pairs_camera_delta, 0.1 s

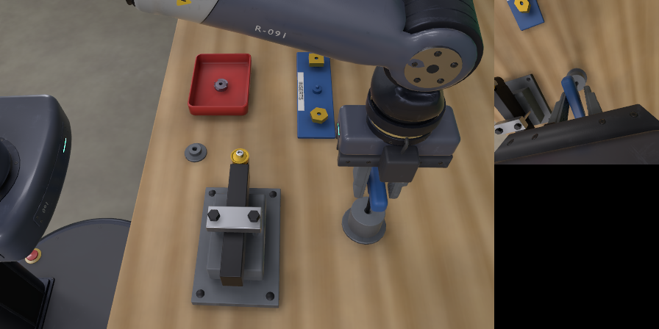R 155 26 531, 6 57 82, 100 1 -8, 30. Base. Camera 559, -6 -57 -82

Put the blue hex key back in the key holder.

position x=-1 y=-19 z=-26 rotation rx=-0.1 ry=+1.1 rz=-0.8 grip=+40 | base forward=+0 left=+0 turn_left=+0.0
